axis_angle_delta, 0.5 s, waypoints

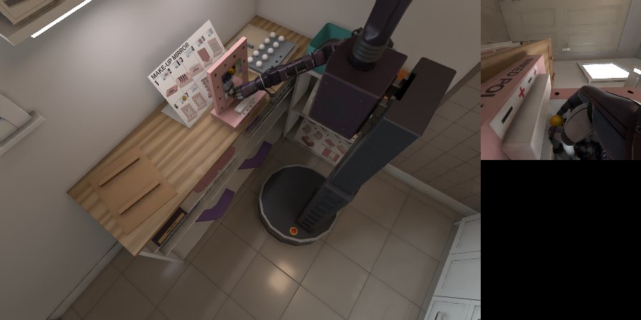R 504 -36 877, 74 24 -63, -2 94 34, 10, tips 13 22 104, 13 53 104, 6 37 57, -8 34 51, -18 33 46. Base. Camera -22 556 1817, 29 -32 -90, -79 -61 -4

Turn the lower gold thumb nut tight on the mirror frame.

position: 0.1 0.1 0.0; rotation: -1.00 -0.09 -0.02 11.2; gripper: 1.6; thumb: -0.1 -0.3 0.0; index: 0.2 0.5 0.1; middle: 0.0 0.0 0.1; ring: 0.0 0.0 0.1; little: 0.0 0.0 0.0
base: 0.0 0.0 0.0
